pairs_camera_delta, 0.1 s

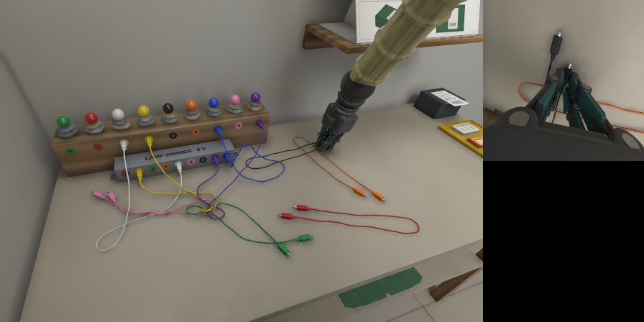R 277 -56 883, -14 63 76, 38 75 -55, 11. Base. Camera 1351, 4 -75 -66

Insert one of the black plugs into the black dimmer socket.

position x=+6 y=+0 z=-23 rotation rx=-0.1 ry=-0.2 rz=-0.1 grip=-11 | base forward=+0 left=+0 turn_left=+0.0
